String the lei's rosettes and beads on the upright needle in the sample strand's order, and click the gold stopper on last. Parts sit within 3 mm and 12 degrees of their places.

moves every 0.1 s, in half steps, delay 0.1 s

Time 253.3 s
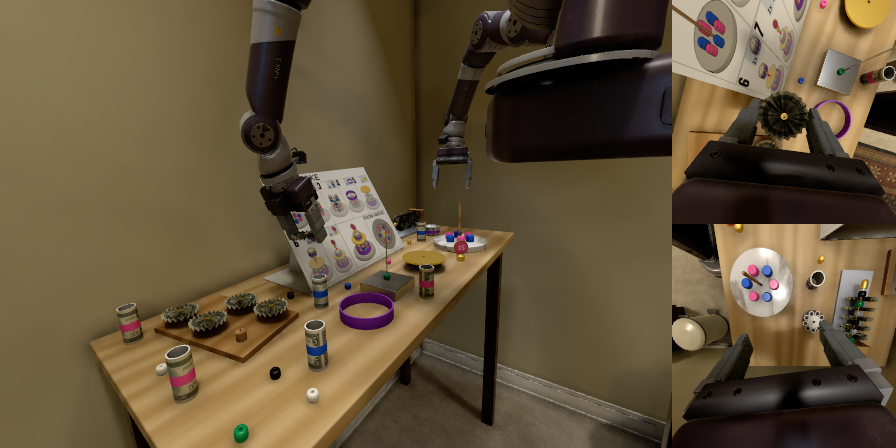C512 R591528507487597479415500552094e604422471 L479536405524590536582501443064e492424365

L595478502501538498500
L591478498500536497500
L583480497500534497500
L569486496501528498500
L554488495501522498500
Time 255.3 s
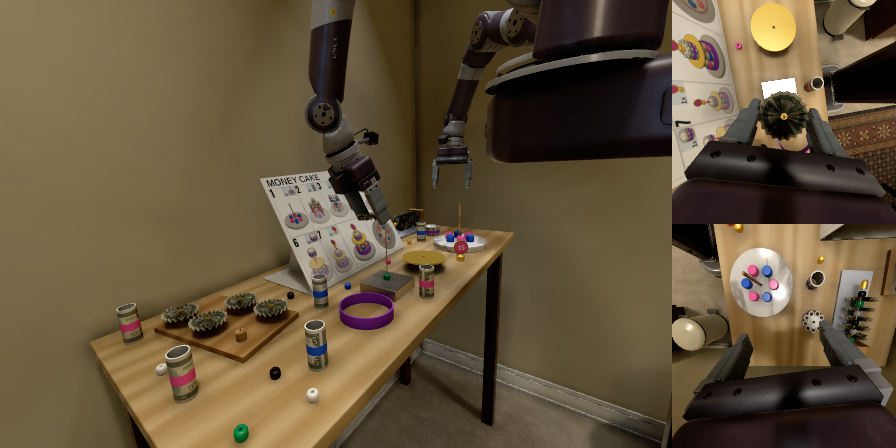C512 R591528507487597480415500552094e604422471 L513530407538590522551499414064e509414373

L531504516
L522504511
L512506502
Re500504500 L504506498e495504509
L500506497
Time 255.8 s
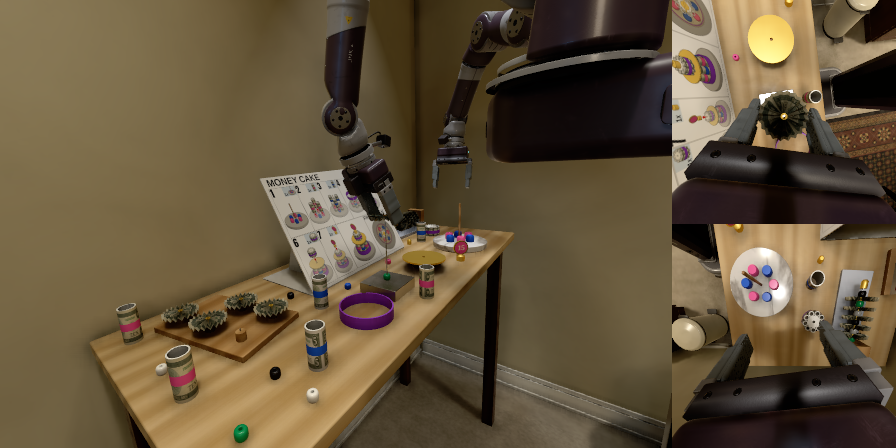C512 R591528507487597479415500552094e604422471 L519532411538590522551499414064e513415377

L500508497
L500508497
L500510497
L500514497
L500520497
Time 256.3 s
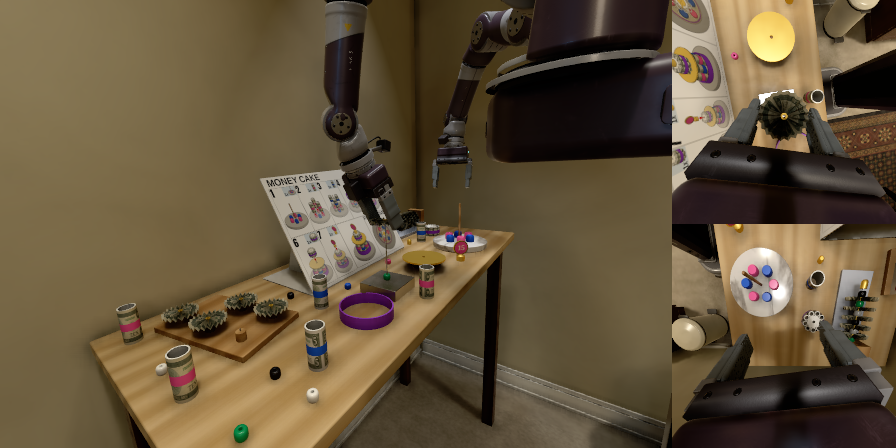C512 R591528507487597480415500552094e604423471 L519534411538590522551499414064e511417378

L500530497
L500540497
L501550498
L501558498502500501500
L500562497
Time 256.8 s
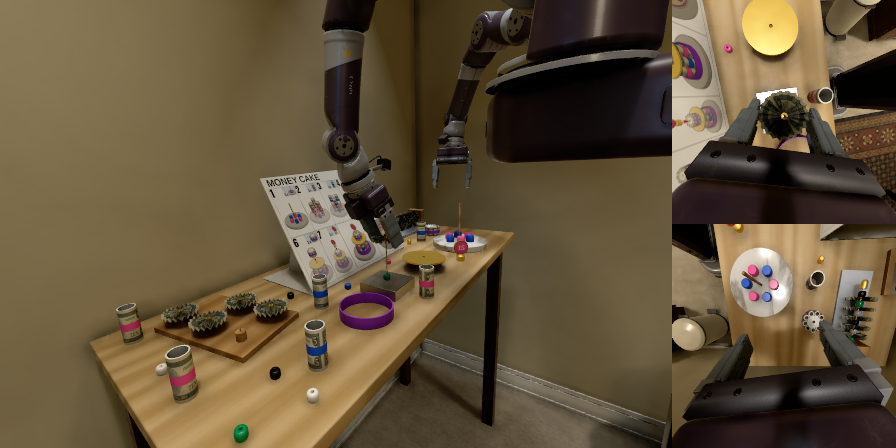C512 R591528507487597480415500552094e604423471 L519545411538590521551499414064e509425381

L500562497
L500554497
L500544497
L500530497
L500518497
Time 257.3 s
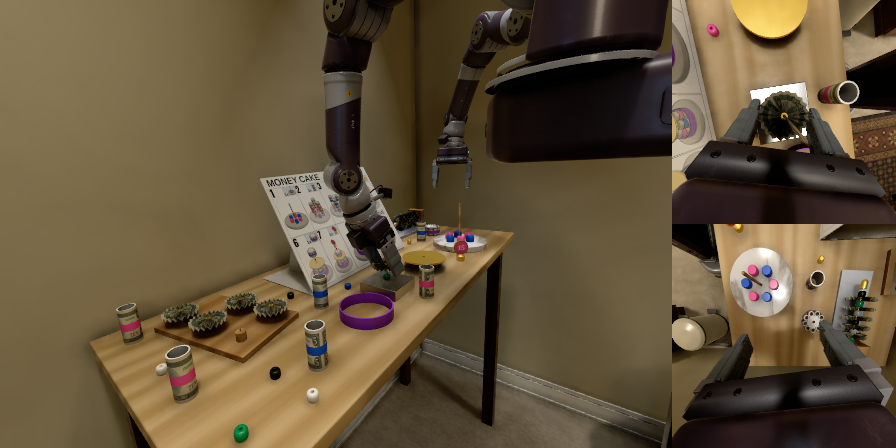C512 R591528507487597480415500552094e604422471 L519560411538590522551499414064e507440384

L500510497
L500506497
hold
hold
hold
L500498497501500498512
